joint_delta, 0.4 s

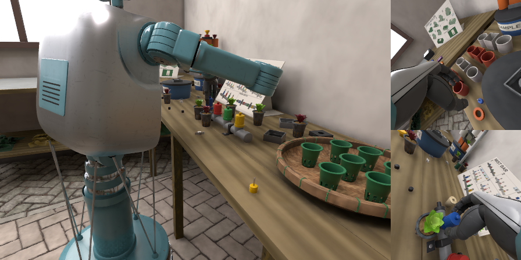R joints 76 48 -69 134 -137 85 -118, 471 -134 844, 0 0 -100, 95 30 0, 41, tips 15 19 124, 24 75 125, 6 74 125. L joints 108 48 -90 74 56 -86 79, 666 429 919, 0 0 -100, -59 -81 0, 48, tips 15 -15 124, 24 -78 125, 6 -79 125. Torso joints 185. Base. Camera -382 -730 1078, 74 58 -34, 62 -78 1

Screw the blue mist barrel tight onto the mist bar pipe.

R520466501471519500477501t500500500i500500500m500500500 L500500500499500501499499t500500500i500500500m500500500 B500500500
